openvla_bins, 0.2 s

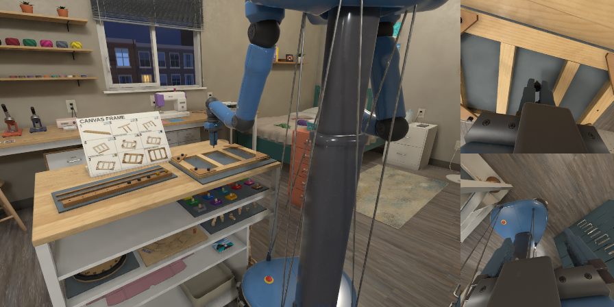R 524 -27 1215, 1 95 31, 99 -4 11, 94. L -96 -61 1398, 0 95 31, 75 -20 63, 12. Base. Camera 472, -1 -95 -31

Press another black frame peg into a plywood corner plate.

128 128 128 128 128 128 254 151 116 165 128 128 128 0 128 128 128
